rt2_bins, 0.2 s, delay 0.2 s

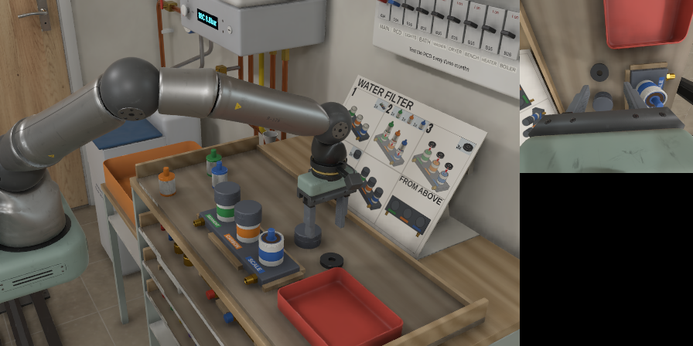R 547 -353 105, 0 0 -100, -100 0 0, 63. Camera -64 -1145 752, 44 76 -47, 86 -50 0

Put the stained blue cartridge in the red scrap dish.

0 96 142 124 128 128 128 192
